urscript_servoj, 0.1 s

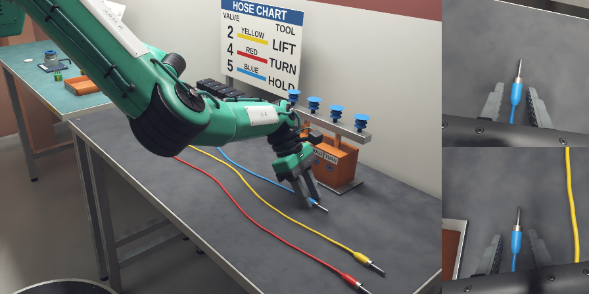R joints 26 42 -45 73 18 -77 -77, 579 -517 15, 13 -50 -85, -97 -26 0, 38. L joints 46 16 -80 68 -146 97 146, 572 175 15, 0 52 -85, 100 0 0, 34. Torso joints 880. Base. Camera -83 -1027 581, 54 70 -47, 79 -61 0
servoj([0.4469, 0.7401, -0.7850, 1.2823, 0.3187, -1.3394, -1.3427]) # right
rq_move(167) # right
servoj([0.8064, 0.2783, -1.3990, 1.1798, -2.5550, 1.7017, 2.5531]) # left
rq_move(177) # left
set_torso([0.880])
set_base([0.000, 0.000, 0.0000])

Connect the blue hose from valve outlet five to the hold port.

servoj([0.4492, 0.7347, -0.7845, 1.2724, 0.3187, -1.3400, -1.3391]) # right
rq_move(255) # right
servoj([0.8045, 0.2770, -1.4006, 1.1747, -2.5559, 1.6977, 2.5527]) # left
rq_move(255) # left
